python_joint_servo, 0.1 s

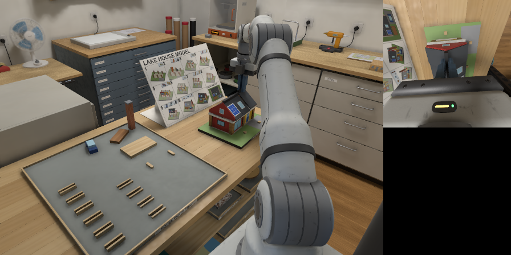R joints 45 54 49 0 76 36, 566 -505 153, 0 0 -100, -99 -15 0, 7. Torso joints 552. Base. Camera -56 345 585, 63 -57 -52, -67 -74 1
arm.servo_j([0.785, 0.943, 0.863, 0.002, 1.334, 0.635])
arm.gripper.move(0.007)
torso.move(0.552)
base.move(0.000, 0.000, 0.000)

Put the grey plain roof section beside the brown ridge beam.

arm.servo_j([0.785, 0.946, 0.873, 0.002, 1.321, 0.635])
arm.gripper.move(0.000)
